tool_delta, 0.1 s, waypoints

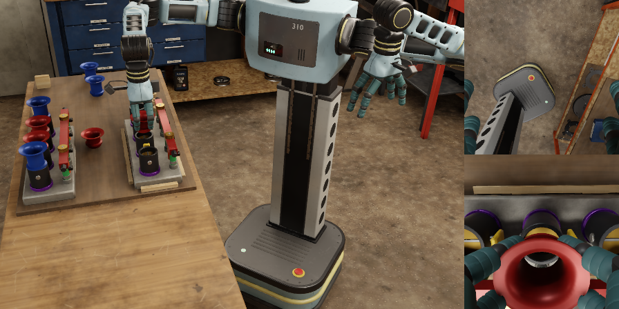R -245 706 1262, 0 100 0, -25 0 97, 25, tips 19 -21 129, 19 20 129, -19 21 129, -19 -21 129. L 354 569 1119, 0 100 0, -87 0 -50, 112, tips 19 66 131, 19 -66 131, -19 -66 131, -19 66 131. Base. Camera 1702, 0 54 84, 100 -1 0

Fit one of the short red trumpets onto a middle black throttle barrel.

R500500523500500501486t500510498i500486495m500483495r500516495 L500500500500500502500 B500500500
